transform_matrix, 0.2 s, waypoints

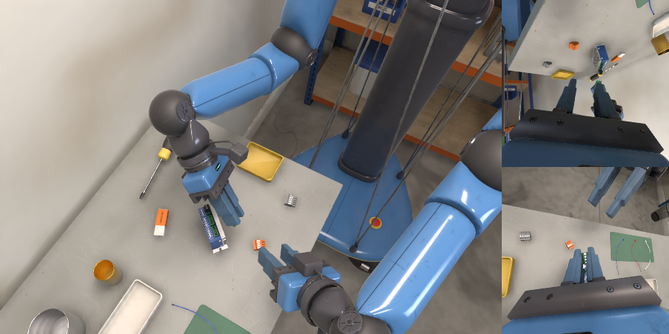R 538 -188 142, 24 61 -75, 89 16 42, 11. L 569 -83 153, -35 -67 -65, 64 -68 36, 34. Camera 740 -38 812, -41 -23 -89, -49 87 0
right matrix: -0.380 0.893 0.241 0.538 0.772 0.163 0.614 -0.188 0.510 0.419 -0.752 0.142; gripper: 0.011
left matrix: 0.684 0.639 -0.353 0.569 0.288 -0.680 -0.674 -0.083 -0.671 0.359 -0.649 0.153; gripper: 0.034

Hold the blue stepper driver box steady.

right matrix: -0.107 0.950 0.292 0.539 0.814 -0.085 0.575 -0.203 0.571 0.299 -0.764 0.141; gripper: 0.000
left matrix: 0.818 0.517 -0.251 0.562 0.284 -0.744 -0.605 -0.084 -0.500 0.424 -0.755 0.161
